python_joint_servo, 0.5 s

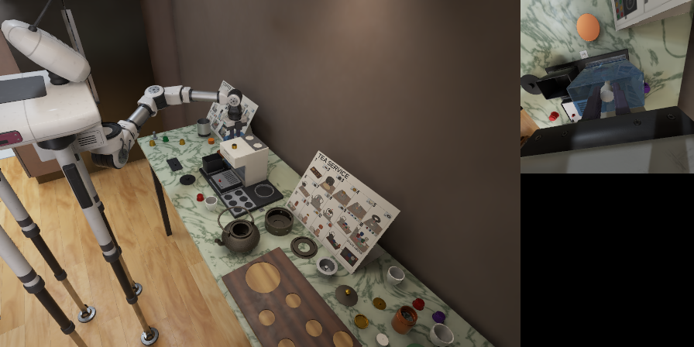R joints -46 105 91 84 76 91 -128, 814 34 167, 0 1 -100, 100 0 0, 21. Torso joints 668. Base. Camera 193 -1096 964, 45 64 -62, 84 -54 4
arm.servo_j([-0.799, 1.824, 1.588, 1.460, 1.328, 1.587, -2.230])
arm.gripper.move(0.021)
torso.move(0.668)
base.move(0.000, 0.000, 0.000)

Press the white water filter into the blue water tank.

arm.servo_j([-0.798, 1.807, 1.604, 1.467, 1.342, 1.569, -2.233])
arm.gripper.move(0.010)
